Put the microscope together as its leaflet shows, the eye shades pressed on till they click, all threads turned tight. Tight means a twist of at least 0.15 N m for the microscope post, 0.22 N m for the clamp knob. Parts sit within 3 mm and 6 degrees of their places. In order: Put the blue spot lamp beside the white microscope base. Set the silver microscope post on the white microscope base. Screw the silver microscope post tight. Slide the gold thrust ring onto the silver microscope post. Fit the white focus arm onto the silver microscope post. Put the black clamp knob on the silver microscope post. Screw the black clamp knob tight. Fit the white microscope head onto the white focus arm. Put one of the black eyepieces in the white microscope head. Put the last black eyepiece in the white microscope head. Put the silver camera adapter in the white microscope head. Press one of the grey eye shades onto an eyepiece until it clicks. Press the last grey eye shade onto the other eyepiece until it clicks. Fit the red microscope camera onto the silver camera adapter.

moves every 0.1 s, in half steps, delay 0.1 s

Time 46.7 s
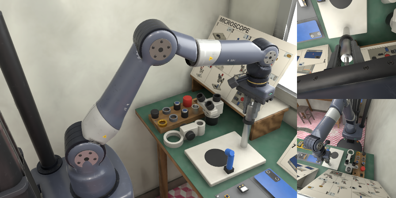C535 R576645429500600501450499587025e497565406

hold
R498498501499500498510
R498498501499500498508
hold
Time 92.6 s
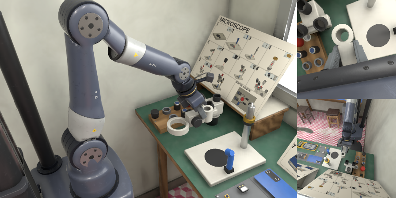C535 R538650442540590517540500408034e457546399

R550412458
R555416461500498500500
R564420466
R569424468
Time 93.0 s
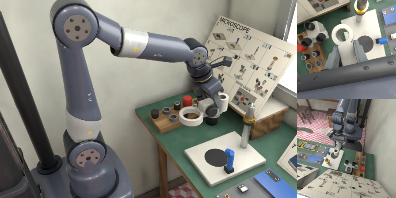C535 R549632433539590518542500409034e453545394

R571436474
R573448479
R565472485
R552492490
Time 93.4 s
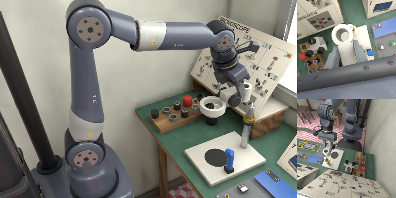C535 R565619428539590518542500409034e461546395

R532510494
R514520497
R502524499500498500500
R497520499
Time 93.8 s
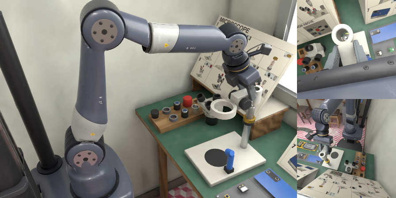C535 R571623427540590518543500409034e468548396

R497510499500500500500
hold
hold
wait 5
R495498498
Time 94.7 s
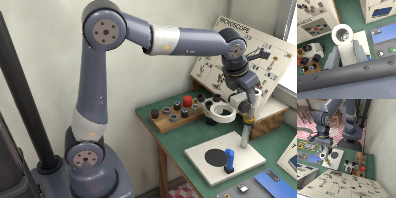C535 R571626427540590519543500410034e469549397

R495502498
R497504497
R499506496
R499508498
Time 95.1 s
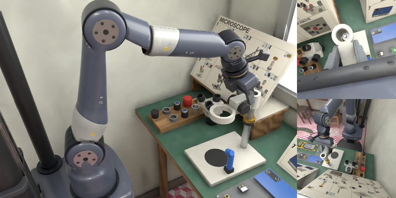C535 R571627427540590519543500410034e469549397

R497508499
R497508499
R497506499
R497506499
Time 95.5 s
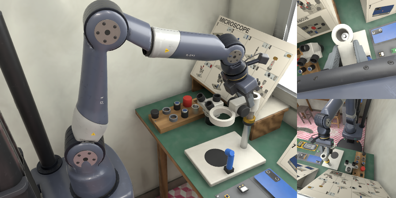C535 R571630427540590519543500410034e470549397

R497506499
R499508498
R499508498
R497506499
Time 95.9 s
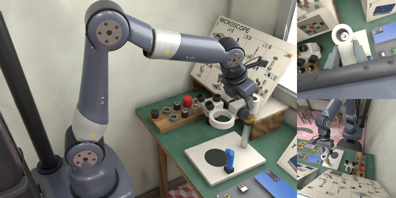C535 R571632427540590519543500410034e470549397

R497506497
R497508497
R497508499
R497508499
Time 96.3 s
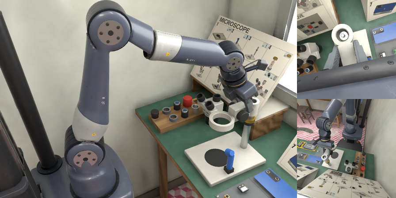C535 R571635427540590519543500410034e471550397

R497506499
R497506499
R497508499
R497508499
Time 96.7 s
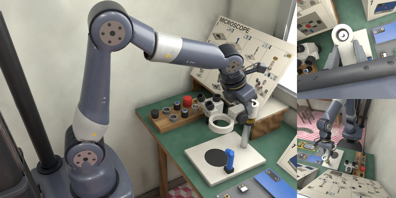C535 R571637427540590519543500410034e472550397

R497506499501500502500
R497504499
R497504499
R497502499
